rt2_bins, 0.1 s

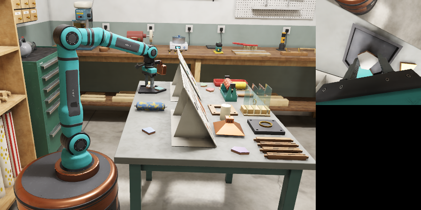R 575 184 41, 0 0 -100, -28 96 0, 53. Base. Camera 1 -1573 600, 32 88 -36, 94 -34 2

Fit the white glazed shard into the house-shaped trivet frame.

0 128 128 125 128 128 128 161 128 128 128
